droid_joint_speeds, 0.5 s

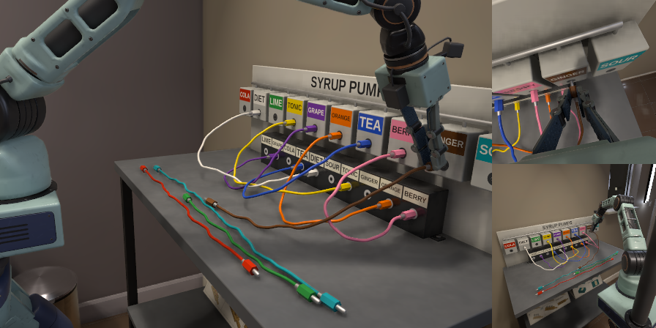R joints 39 46 12 58 7 52 -35, 693 -344 1039, 47 -1 -88, -1 -100 0, 15. Torso joints 335. Base. Camera 50 -827 1221, 47 84 -27, 88 -48 2

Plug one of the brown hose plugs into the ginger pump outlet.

[-0.07, 0.14, -0.03, -0.25, -0.03, 0.10, 0.05, 1.00, 0.000, 0.000, 0.000, 0.000]
